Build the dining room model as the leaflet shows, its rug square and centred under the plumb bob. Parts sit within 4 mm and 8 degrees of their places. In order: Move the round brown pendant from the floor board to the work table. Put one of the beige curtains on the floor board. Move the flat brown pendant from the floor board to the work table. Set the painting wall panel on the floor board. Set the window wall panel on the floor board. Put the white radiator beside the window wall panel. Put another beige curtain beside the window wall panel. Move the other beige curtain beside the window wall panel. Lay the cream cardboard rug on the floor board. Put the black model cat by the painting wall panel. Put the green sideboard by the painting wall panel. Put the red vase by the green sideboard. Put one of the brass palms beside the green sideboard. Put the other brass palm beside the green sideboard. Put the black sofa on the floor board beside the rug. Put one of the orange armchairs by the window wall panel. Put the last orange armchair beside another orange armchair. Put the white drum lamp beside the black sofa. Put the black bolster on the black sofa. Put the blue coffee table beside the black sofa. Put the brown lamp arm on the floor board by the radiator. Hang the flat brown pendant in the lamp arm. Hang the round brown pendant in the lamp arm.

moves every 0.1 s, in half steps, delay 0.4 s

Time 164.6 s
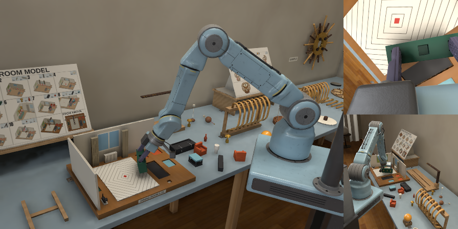C524 R473655487447583483472502596068e537541501

R413498455496478507500
R438504470496486505500e481580516
R462514486497494503500
R480520490
R485524494499500502500
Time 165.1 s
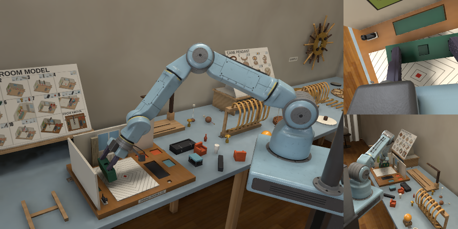C524 R447655472450579465445502583068e530565519

R491518495
hold
R502500501
hold
R500500500
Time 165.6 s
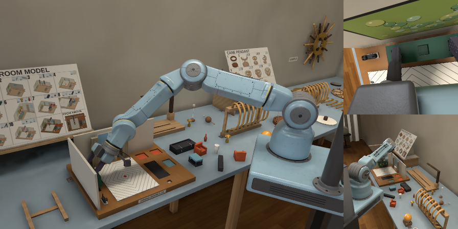C524 R440660469450578462442502582068e527576518

R499506502
R499512502
R499514502
R499510502
R498504501
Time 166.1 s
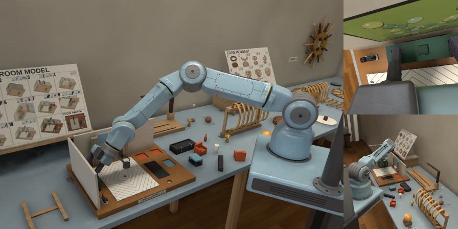C524 R440660469450578462442502582068e527576518

R495502503
R499506502497500512500
R505510504494500521500
R508508502493500517500
R504506501
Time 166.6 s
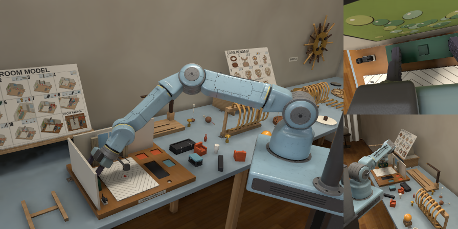C524 R440663469450578462442502582068e527578518

hold
hold
R502502501500500500510
hold
hold
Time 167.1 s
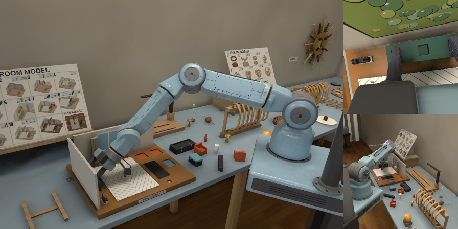C524 R441664469441570460442499582068e527577519

hold
hold
hold
R511484505
R525470513500500500460
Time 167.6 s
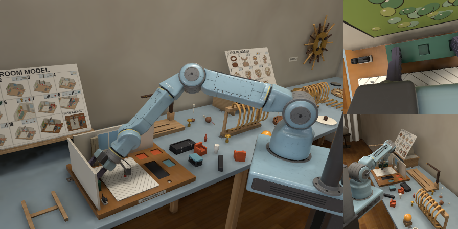C524 R441665470441570460442499582072e527577519

R531470523501500498460
R535484530501502498460
R555496550501508496460
R577500569500512492500
R589502583501516490500
R594504588501518490500
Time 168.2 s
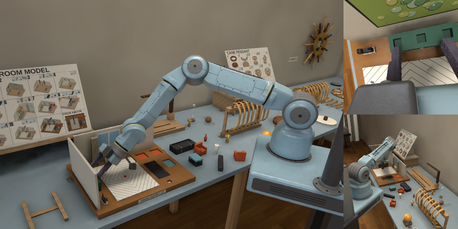C524 R447659474442571460443499582045e530568521

R595504586501520488500
R594504588499524487500
R596504590501526488500
R598504589502526486500
R596506588502528486500
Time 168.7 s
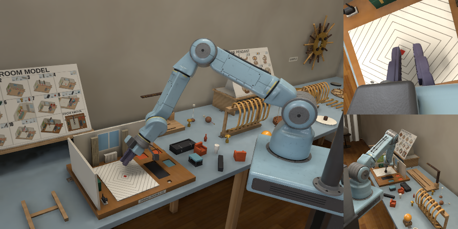C524 R473660498443577471459503591018e538551527

R596506590501530488500
R594504588503530490500
R596504590503530490500
R596502590503530490500
R596504588502530492500
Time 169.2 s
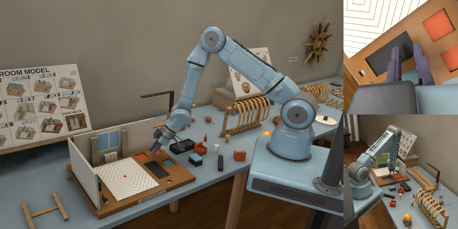C524 R500661522446583487485506599018e548541534

R596504588502530492500
R594502590502530492500
R596502590504528495500
R596504588503526497500
R596504588503524497500
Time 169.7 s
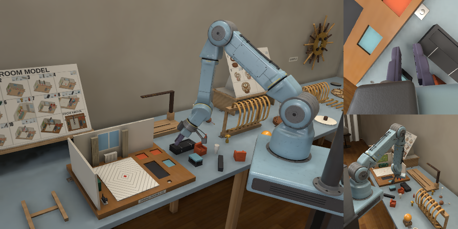C524 R526661546451587504514504599018e558536545

R596502588503522497500
R589500583502518499500
R576504573502514499500
R547514554502510499500e531514529
R518522532e507524521
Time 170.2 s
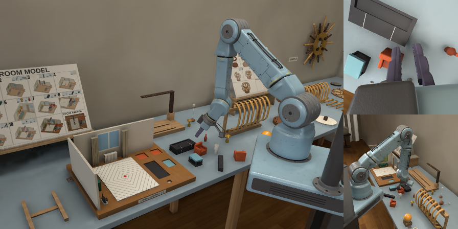C524 R550662568456588516535501594018e574535560

R504518516500502500500e499518512
hold
hold
hold
hold
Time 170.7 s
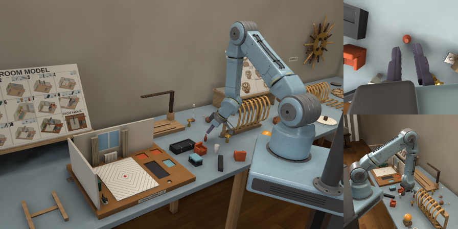C524 R561665581457588520542499591018e582539568

R491516502
R484530504
R484530506
R490518506
R496508505
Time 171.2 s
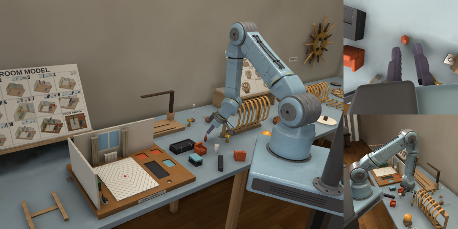C524 R560666581457588520542499591018e582540568

R500504506
hold
R501500502
R502500501500500500481
hold
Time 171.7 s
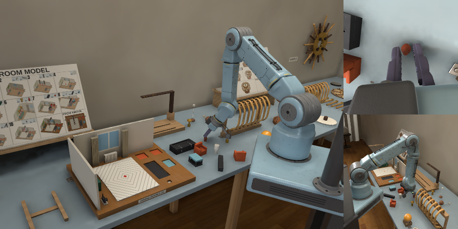C524 R558671583457588520542499591018e579545570

R500500500
hold
hold
hold
hold
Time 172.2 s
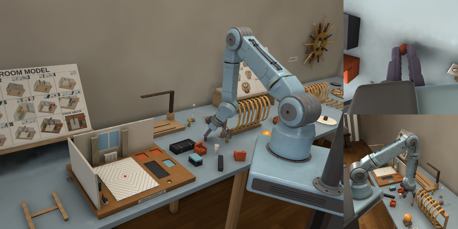C524 R558671583457588520542499591007e580545570

hold
R500478500
R498452499
R490438491500498500500
R479444480498496499500
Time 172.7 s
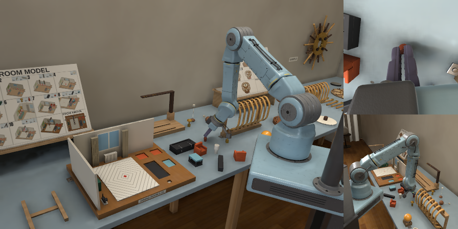C524 R558671583458588520542499591005e580545570

R460462466498494499500
R444480454498494499500
R426492436498494501500
R415494425498492501500
R408496419496488501500
